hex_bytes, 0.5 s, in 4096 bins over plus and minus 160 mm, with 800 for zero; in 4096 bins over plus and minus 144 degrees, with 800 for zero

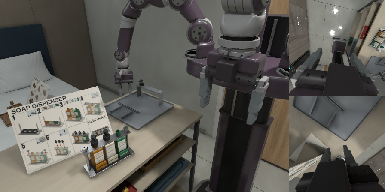R -123 481 978, 0 100 -1, 100 0 3, 42. L 170 228 374, 0 100 0, -72 0 70, 94. Base. Camera 692, -2 45 89, 100 4 0

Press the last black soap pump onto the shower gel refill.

EEA99681C7FF7FF8FF8D8800800800800800800000800800800
